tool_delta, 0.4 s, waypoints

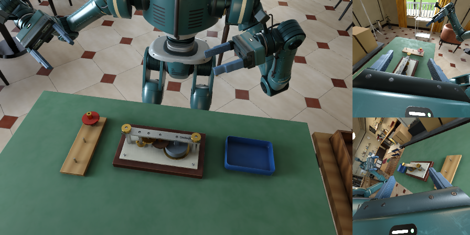R -336 440 589, 71 36 -61, -69 56 -47, 89. L 112 403 521, -94 29 -19, -13 21 97, 91. Base. Camera 1586, 2 78 63, 100 -3 0

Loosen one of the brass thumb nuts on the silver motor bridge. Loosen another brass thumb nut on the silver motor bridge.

R522522554479481546457 L475478519487474550455
